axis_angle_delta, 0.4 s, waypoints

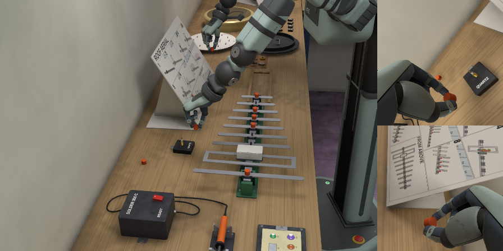R 436 -302 914, 0 0 -100, 86 50 0, 4, tips 13 27 104, 13 51 105, 5 37 57, -9 34 51. L 561 315 917, 1 1 -100, -97 26 -1, 4, tips 13 -27 104, 13 -50 105, 6 -38 53, -8 -35 47. Base. Camera 648 1535 1638, -5 -86 -51, -100 8 -5

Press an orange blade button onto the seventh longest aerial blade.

right position: 0.1 0.0 0.8; rotation: 0.98 0.11 0.18 0.2; gripper: 0.0; thumb: 0.0 0.5 -0.1; index: 0.0 -0.4 -0.1; middle: 0.0 0.0 0.0; ring: 0.0 0.0 0.0
left position: -11.7 -0.5 -0.2; rotation: -0.03 0.03 -1.00 20.0; gripper: 0.0; thumb: 0.1 -0.8 -0.2; index: 0.1 0.7 -0.2; middle: 0.0 0.1 0.1; ring: 0.0 0.0 0.0
base: 0.0 0.0 0.0
